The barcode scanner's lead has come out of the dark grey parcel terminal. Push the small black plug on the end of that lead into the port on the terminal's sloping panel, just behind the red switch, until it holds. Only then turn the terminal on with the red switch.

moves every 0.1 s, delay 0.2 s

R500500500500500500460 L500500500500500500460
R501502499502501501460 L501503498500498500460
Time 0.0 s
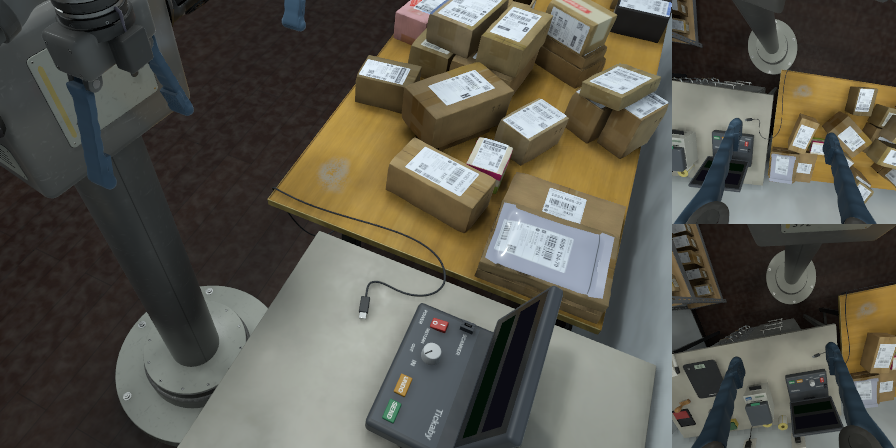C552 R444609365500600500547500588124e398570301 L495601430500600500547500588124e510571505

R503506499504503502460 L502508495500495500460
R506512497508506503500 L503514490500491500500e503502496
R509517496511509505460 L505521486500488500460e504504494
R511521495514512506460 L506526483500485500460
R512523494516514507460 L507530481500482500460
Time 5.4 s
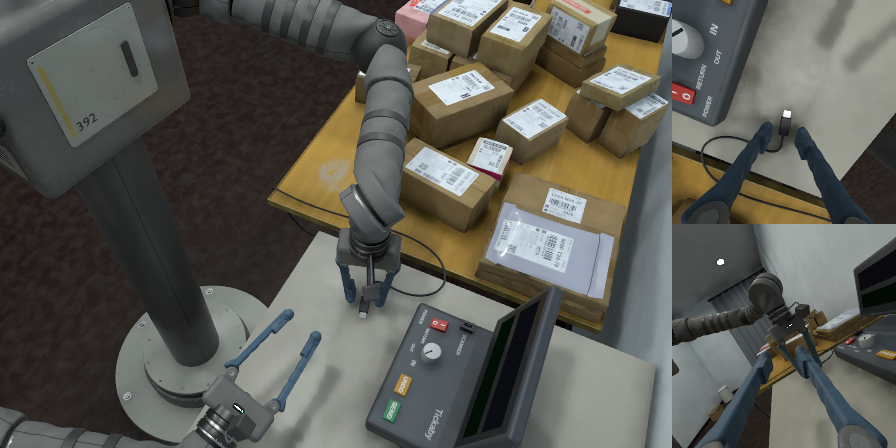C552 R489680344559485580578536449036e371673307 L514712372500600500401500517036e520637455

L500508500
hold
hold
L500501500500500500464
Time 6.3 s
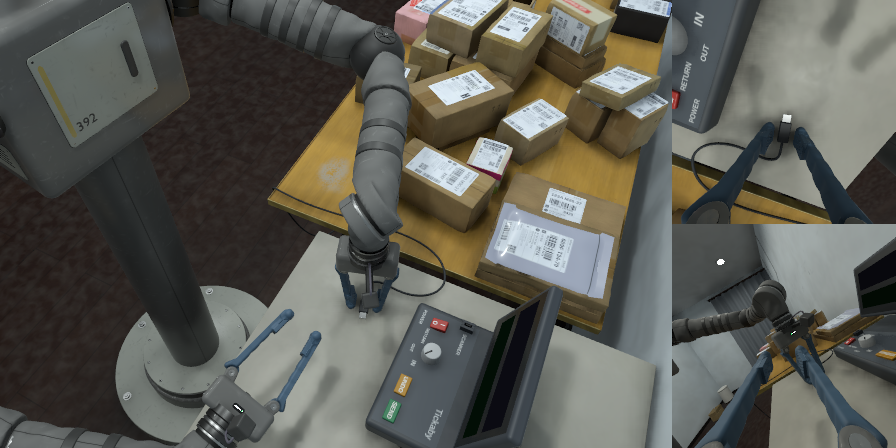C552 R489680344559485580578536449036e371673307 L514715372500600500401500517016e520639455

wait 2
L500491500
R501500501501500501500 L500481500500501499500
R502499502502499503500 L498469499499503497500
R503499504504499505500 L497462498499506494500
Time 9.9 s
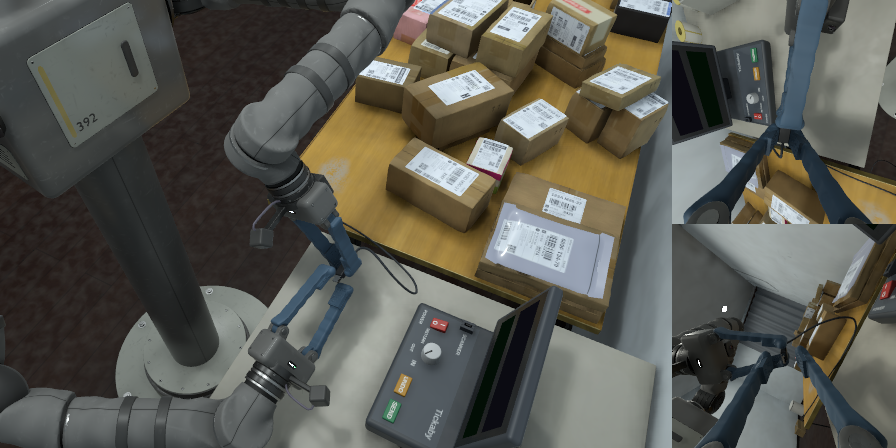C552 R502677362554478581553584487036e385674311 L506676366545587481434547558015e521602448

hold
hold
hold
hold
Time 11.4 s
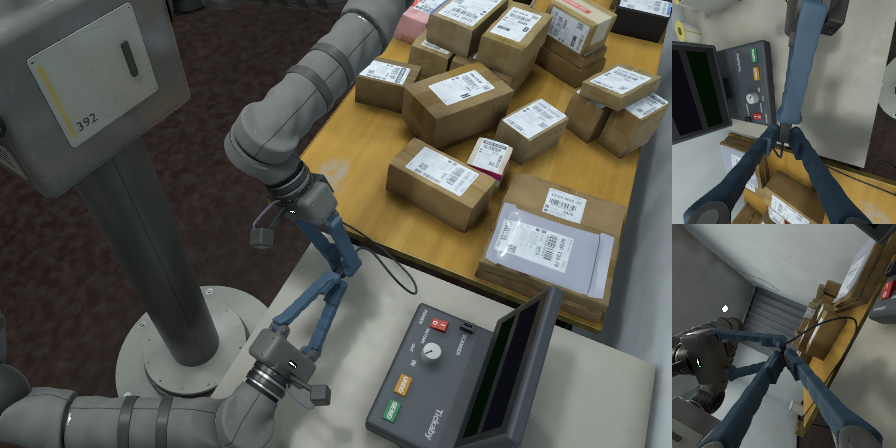C552 R502677362554478581553584487003e385674311 L506676366545587481433547558035e521602448

hold
R500500500501499502500 L500500500499501500500
R500500500508497512500 L500500500495503504500
R500500500516494523500 L500501499490507508500
R500500500522491532500 L500501500486509511500
R500500500524490537500 L500501499484511512500
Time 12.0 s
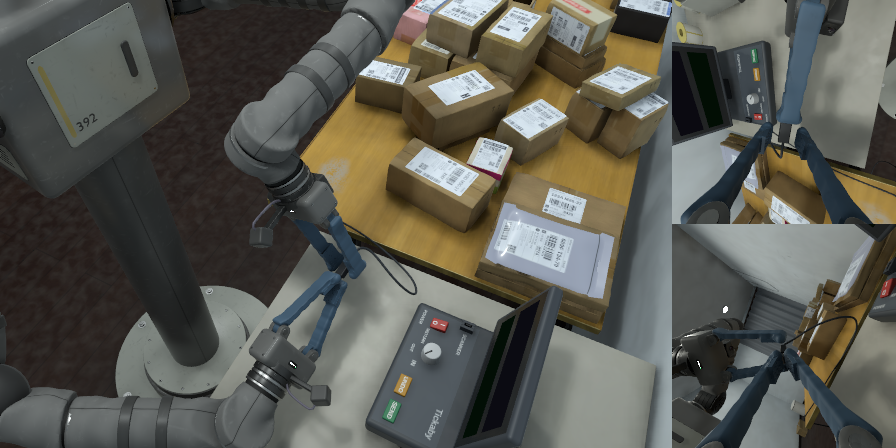C552 R502677362554478581548587492003e385674311 L506676366543587478434547558035e522604452

R501500499525489538500 L499500499483512512500
R500500500525489539500 L499500499483512513500
R500500501525489539500 L499500499483512513500
R500500501525490539500 L499500499483511513500
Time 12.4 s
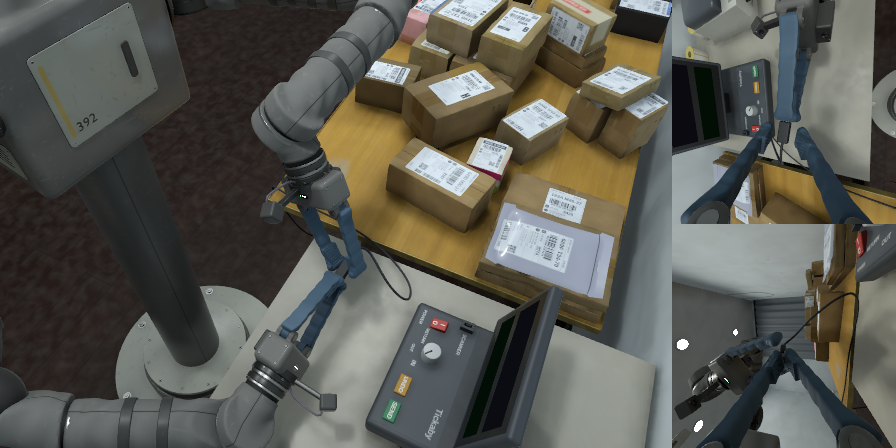C552 R502677362554478581510597520003e386671309 L506677366528587459434548558035e526614469

R500500500525490539500e504486490 L499500499483511513500
R500500500525490538500e505485490 L499500499484511512500
R500500499525489538500e506485490 L500499499485510511500
R500500500524490536500 L500499499488508509500
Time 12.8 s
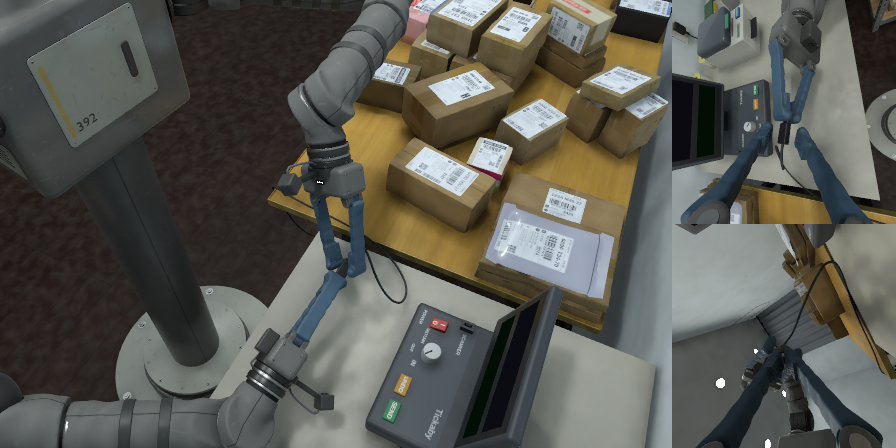C552 R502677362554478581467583545003e387667306 L505677366510581442434549557035e525623485

R500500500518492527500 L500499499491505506500
R500500500
hold
L500501500500501501465
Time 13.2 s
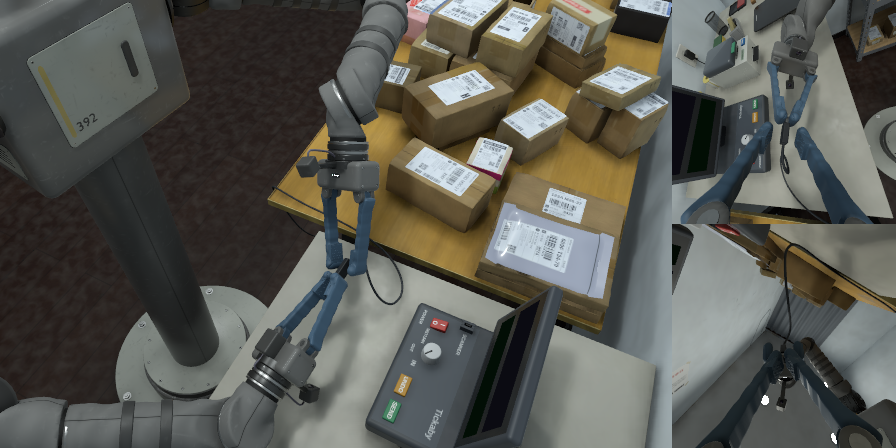C552 R502677362554478581437553556003e389663304 L505676365497573432434550556035e523628492

hold
L500500500
L499500500500500500500
hold
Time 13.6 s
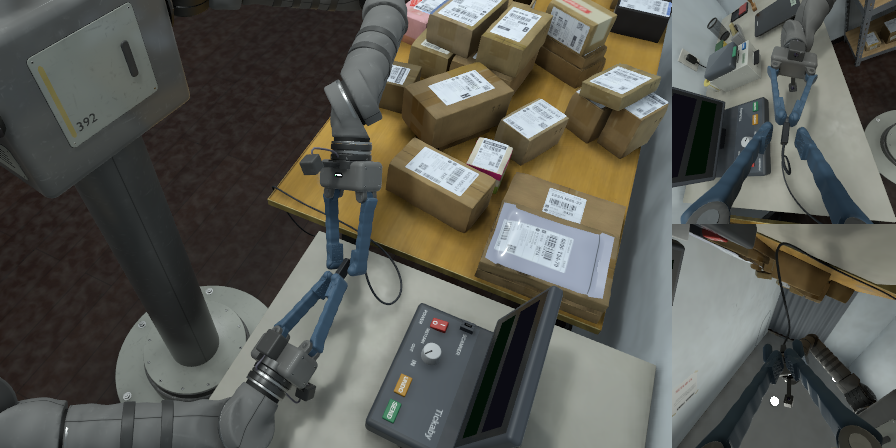C552 R502677362554478581434550557003e389663304 L505677365496572431434550557032e523628493

hold
R500500500500500500518
hold
hold
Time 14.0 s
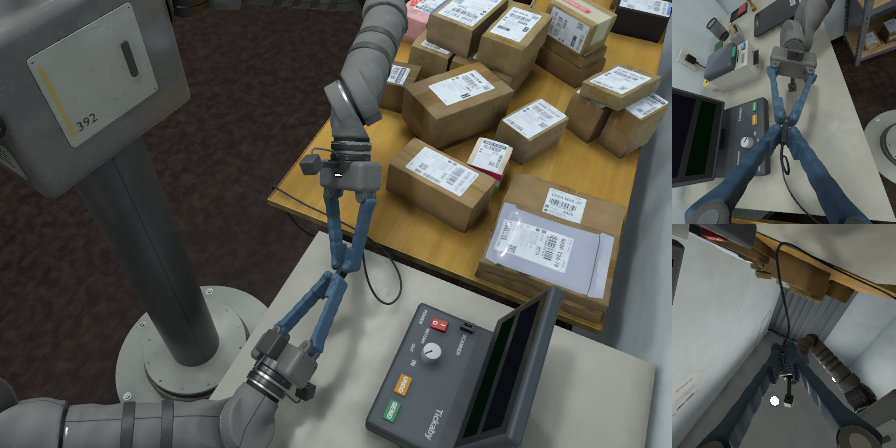C552 R502677362553478582434550557003e389663304 L505677365496572431434550557008e523628493

hold
hold
hold
R499501499
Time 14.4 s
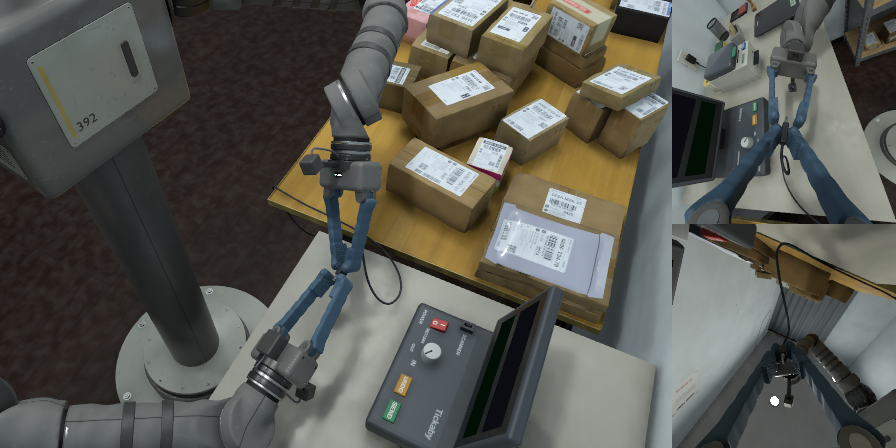C552 R502677362553478582434550557024e389663304 L505677365496572431434550556008e523628493

R494503491
R488505482499501499500 L501500500
R482506472496503496500 L503500500501501498500
R480506469492505492540 L506501499502502496500
R483504473488506488540 L510502498504505493500
R488502480486508485540 L514503498506507490500
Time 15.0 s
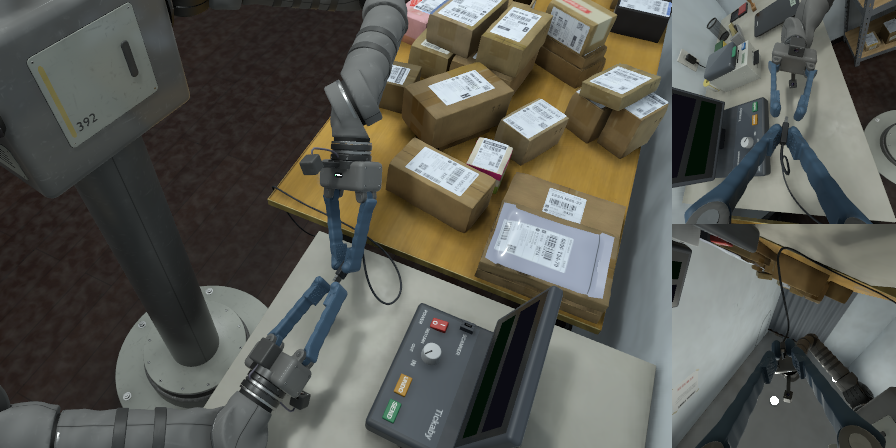C552 R498678357554478581436552557024e384662302 L506677365496572431435550557008e523627492

R492500486485509483540 L519504497508509486500
R494499490484509483540 L523504497510510483500
R494498490484509483540 L525505496511511482500
R494498490484509483540 L526505496512511481500
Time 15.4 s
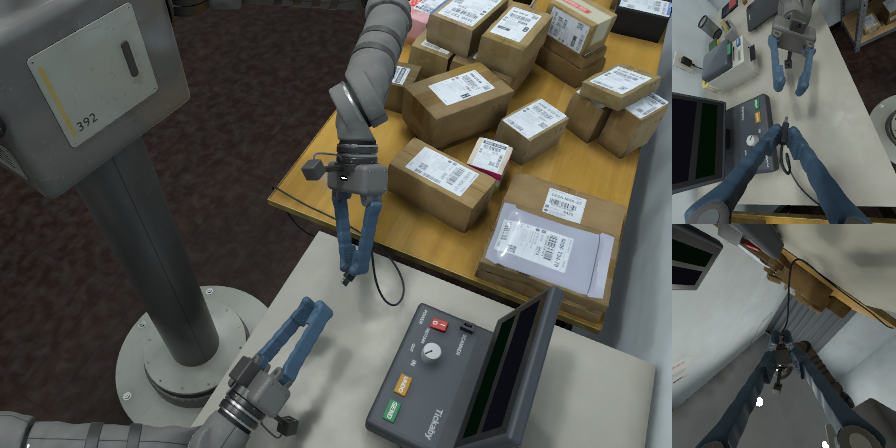C552 R494679350558481579451570552024e377662300 L510678365499577436446553565008e524623488

R494498490484509483540 L526505496512512481500
R494498490484509483540 L526505496512512481500
R495498490484509483540 L526504496511512481500
R494499490485509483540 L527504496511512481500
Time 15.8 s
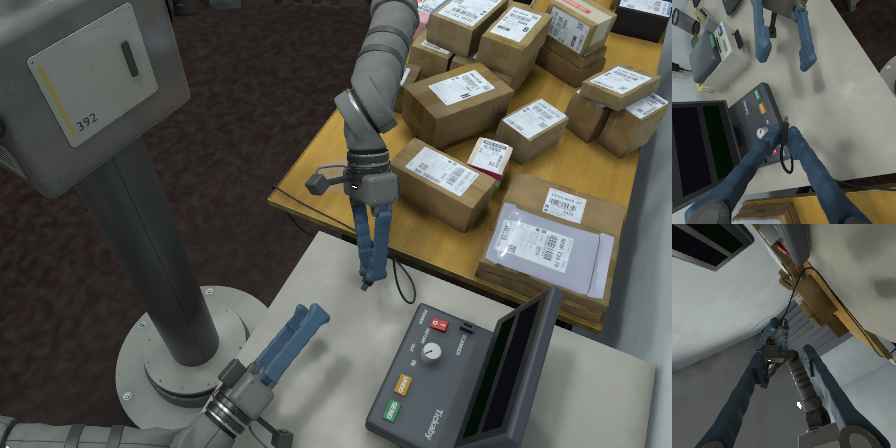C552 R492678347563484576470586542070e371663300 L518679363508583446466554577008e526617480

R494498489485509482519 L527504496511511481500
R494498490485509483500 L527504496511511481500
R494498490484509483500 L526504496511511481500
R494498490484509483500 L527504496511512481500
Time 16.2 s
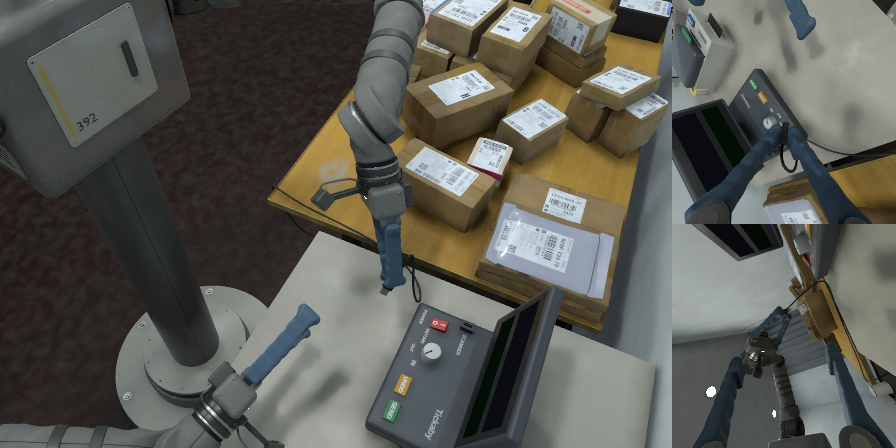C552 R490678344567485573491596528124e366664301 L527681362519587454488549586008e526612473

R494498490484509483500 L526504495512512481500
R495498489485510483500 L527504495512512481500
R495498490485510483500e486506505 L526504495512512481500
R494498490485509483500 L526503495511512481500
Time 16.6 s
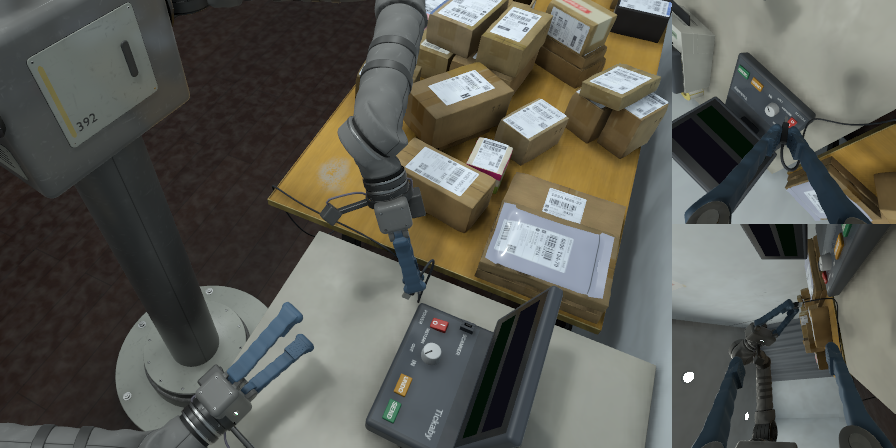C552 R489677341571484568511599511124e361666302 L535682360532587461509538592008e525607465

R494497490484509483500 L527503496511511481500
R494498490484509483500 L527503495511511481500
R495498491486508484500 L527504495511512481500
R495498492488507486500 L527506495511512482500
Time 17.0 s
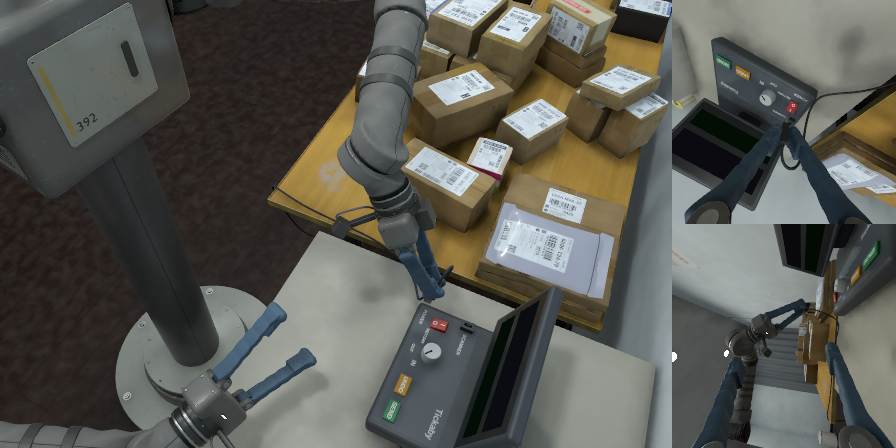C552 R487676337575482564530595492124e357668304 L543683359545583467527523594008e524603459

R496498493490506489500 L528513493509510484500
R497499495492505491500 L527520492507508487500
R498499496494504493500 L523525492505505491500
R499500498 L518523493
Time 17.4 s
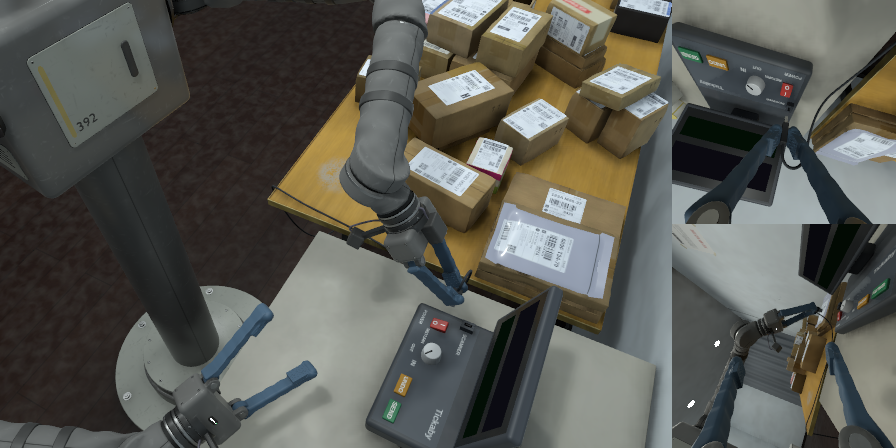C552 R485676335577479560542587476124e354671306 L552686357556577470541506591008e523603452

L511518495
R500500499499501499500 L507512497
L504508498
hold
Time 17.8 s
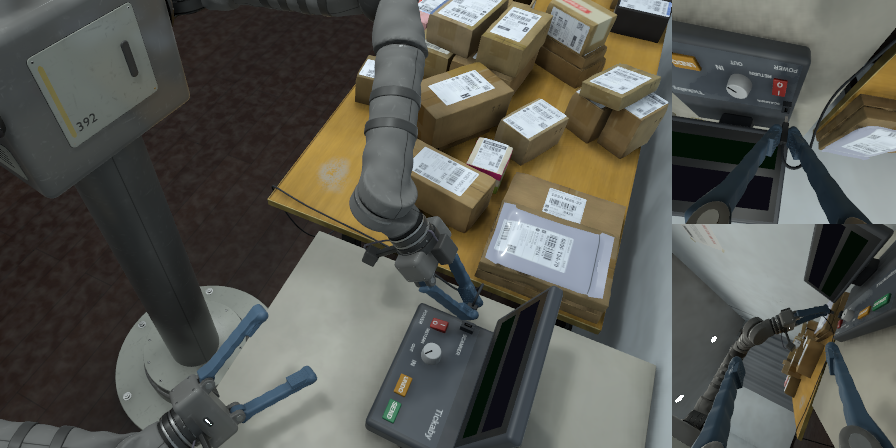C552 R485676334577478559546584471124e354672307 L558693355560574470544500590008e522608449

hold
L500500500
hold
hold
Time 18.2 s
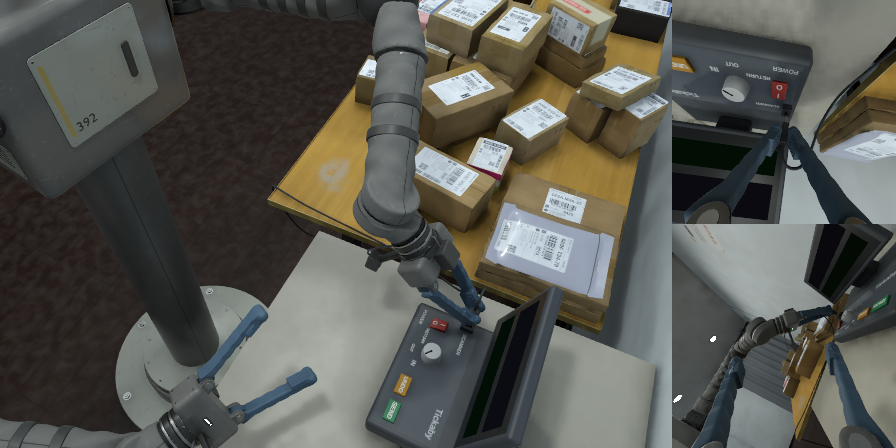C552 R485676334578478559546584470124e353672307 L558694354560574470544500590008e522609449

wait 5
L500501500
L499502499
L499503499
L499503499
L500503500
hold
hold
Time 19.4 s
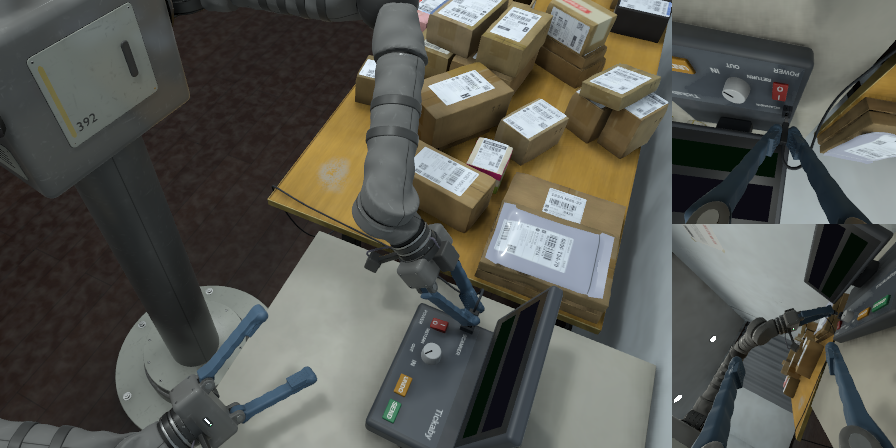C552 R485676334578478559546584470124e353672307 L558695354560574470544500590008e522609448

hold
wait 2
L500502500
L500503500
L500504500
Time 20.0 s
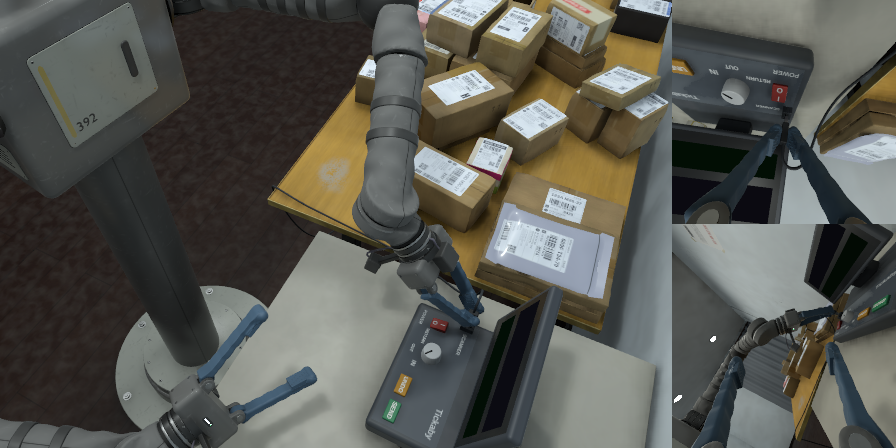C552 R485676334578478559546584470124e353672307 L558696354560574470544500590008e522609448

L499504500
L499505500
L499507500
R500500500 L499509500
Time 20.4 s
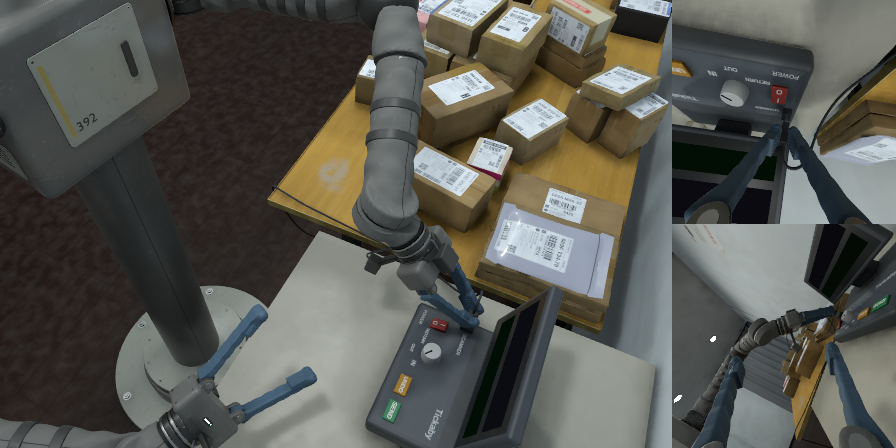C552 R485676334578478559546584470124e353672307 L558696354560574470544500590008e522610448

L499512500
L500514500
L500516500
L500518500
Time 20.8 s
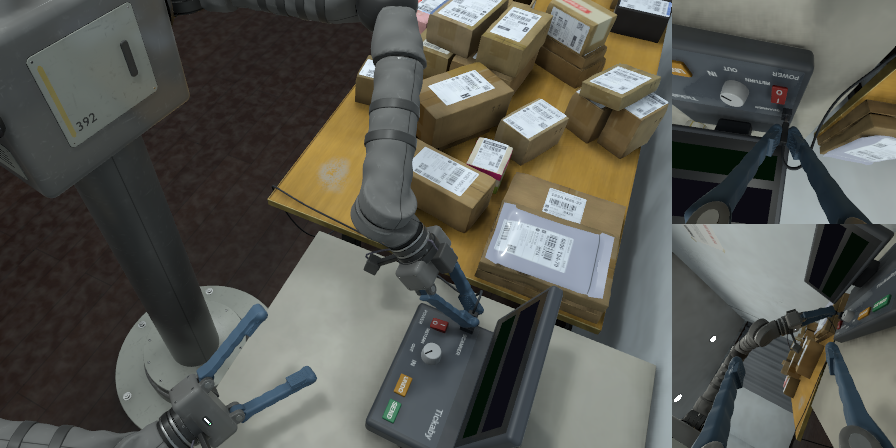C552 R485675334578478559546584470124e353672307 L558696354561573470544500590008e522610448

L501501499500500500500
L500501500501500501500
hold
hold
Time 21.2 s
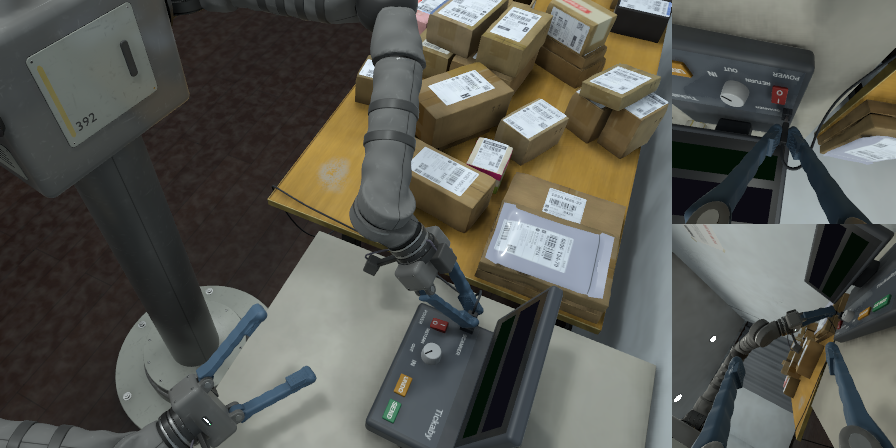C552 R485676334578478559546584470124e353672307 L558696354561573470544500590008e522610448

L500501500
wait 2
L500500500500500501500
L500499500
L499498500
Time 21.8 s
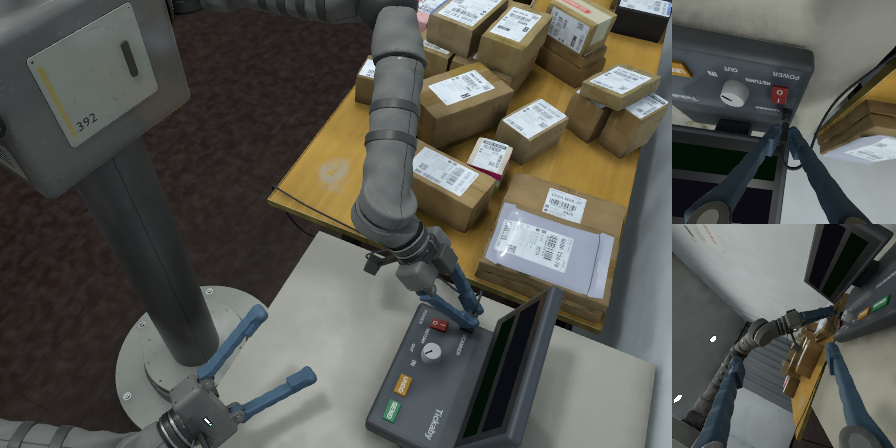C552 R485676334578478559546584470124e353672307 L558696354560574470544500590008e522610448

L499497500
hold
L500498501
hold
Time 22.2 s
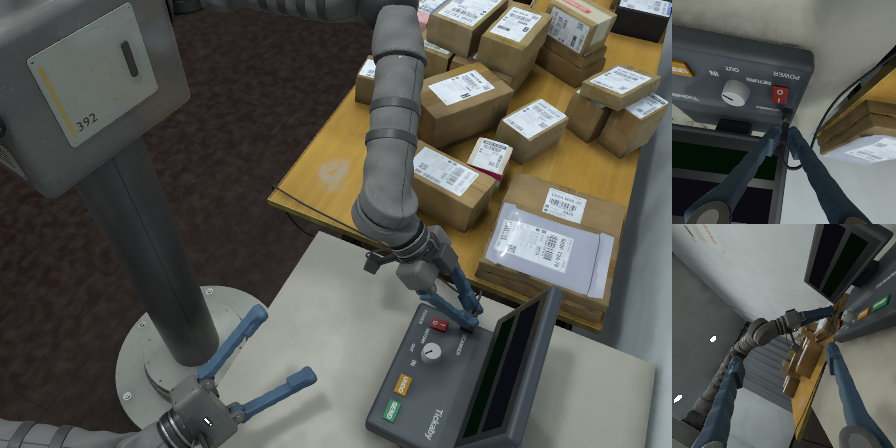C552 R485676334578478559546584470124e353672307 L558696354560574470544500590008e522609448

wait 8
L500500499
L501500498
hold
hold
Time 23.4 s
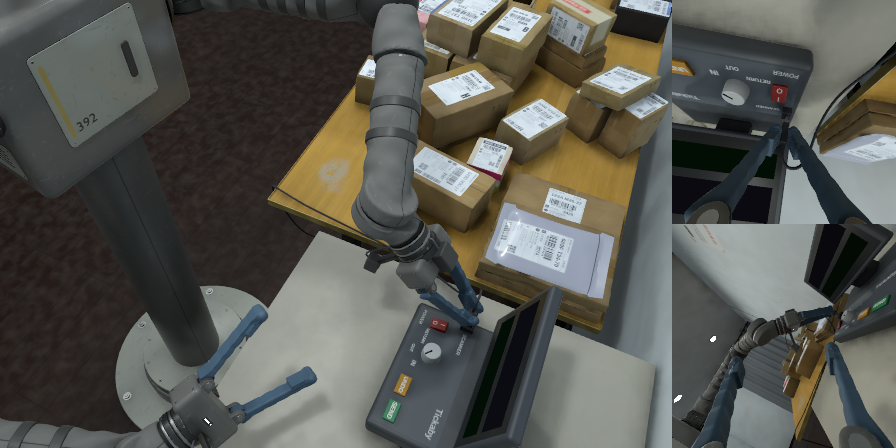C552 R485676334578478559546584470124e353672307 L558695354560574470544500590008e522609448

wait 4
L500501500
L499502501
L499503501
L499504501
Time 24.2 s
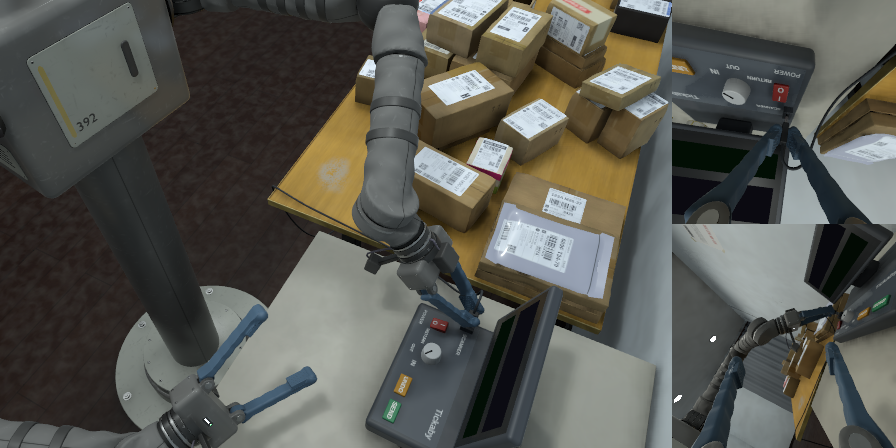C552 R485676334578478559546584470124e353672307 L558696354560574470544500590008e522609448

L500505500
L500505500
L500507500
L500510500
L500512500
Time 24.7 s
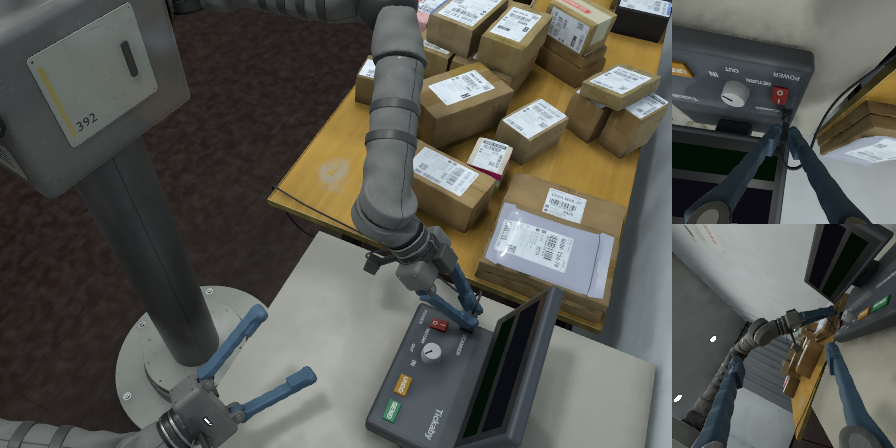C552 R485675334578478559546584470124e353672307 L558696354560574470544500590008e522610448

L500514500
L501517500
L500519500
L500521500
L499500500
L499492500
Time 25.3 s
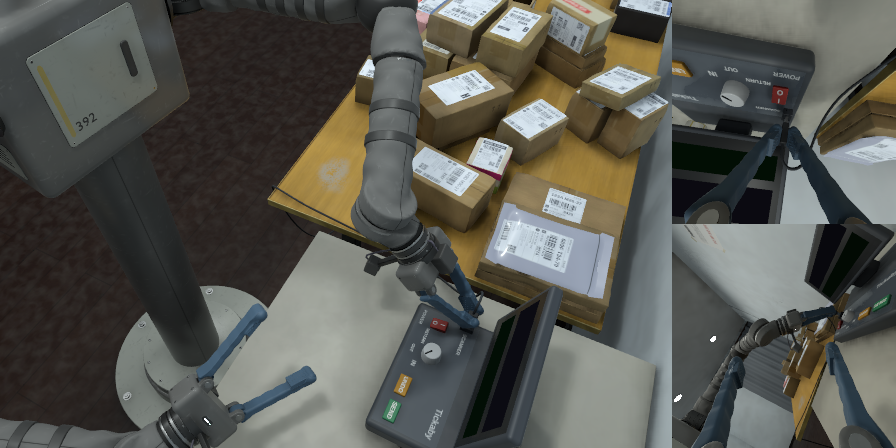C552 R485675334578478559546584470124e353672307 L559697354561574470544500590008e522612447

hold
hold
hold
hold
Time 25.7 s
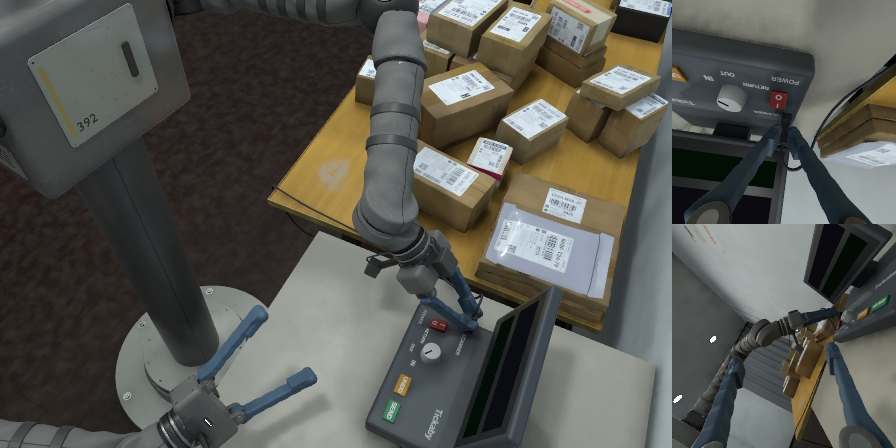C552 R485676334578478559546584470124e353672307 L558698354560574470544500590008e522611447

L500496501
L500498501
L500501501
L500502501
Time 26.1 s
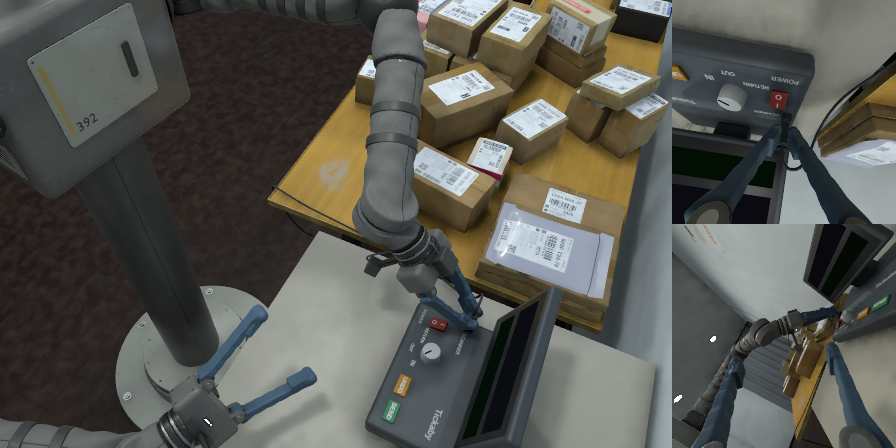C552 R485676334578478559546584471124e353672307 L558698354560575470544500590008e522611448

L500503500
L500504500
L500506500
L500509500
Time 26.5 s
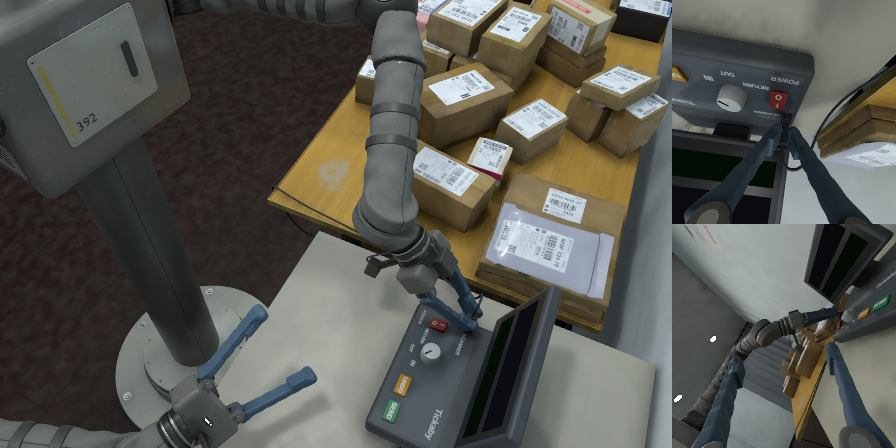C552 R485676334578478559546584470124e353672307 L558699354560574470544500590008e522611447

L500511500
L500513500
L500515501
L500517501
L500518500
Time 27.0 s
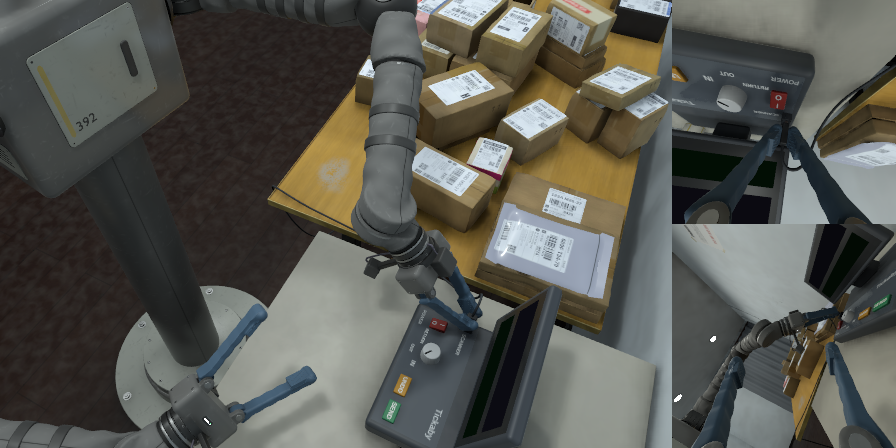C552 R485675334578478559546584470124e353672307 L558699354561574470544500590008e521612447

L500520500
L500522500
L500524500
L501501499500500500500
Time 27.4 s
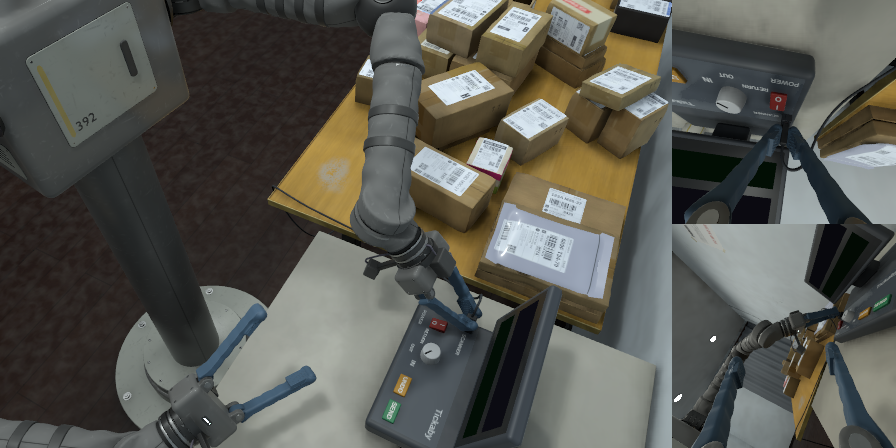C552 R484675334578478559546584470124e353672307 L558699354561573470544500590008e521612447

L500501500501500501500
hold
hold
hold
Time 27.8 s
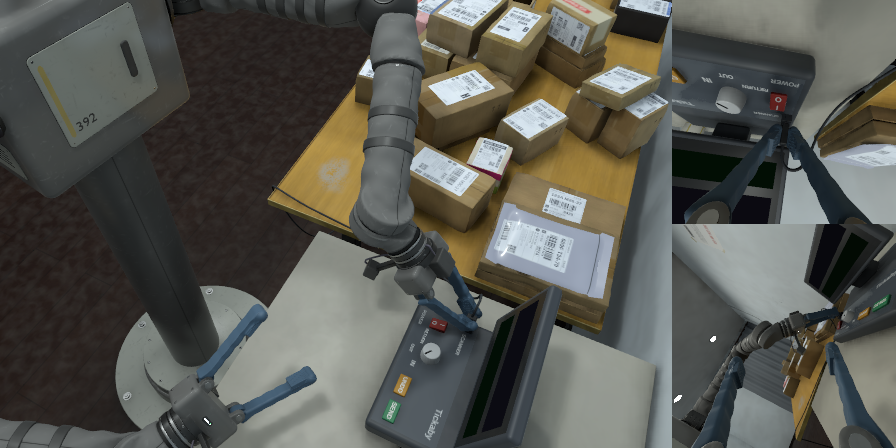C552 R485676334578478559546584470124e353672307 L558699354561573470544500590008e522612447

hold
R500500500 L500501500501501501500
L499500500501501502500
L499499500
hold
